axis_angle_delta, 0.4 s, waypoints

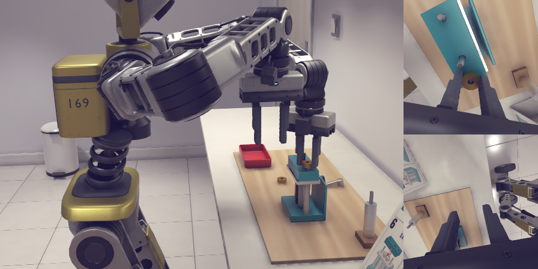R 317 -266 293, 0 0 -100, -100 0 0, 37. L 448 -54 162, 0 0 -100, 80 -60 0, 26. Base. Camera 140 -1178 581, 5 96 -29, 100 -6 -3

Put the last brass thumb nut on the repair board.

right position: 0.0 0.0 0.0
left position: 0.0 0.0 0.4; rotation: 0.00 0.00 1.00 35.3; gripper: 0.0
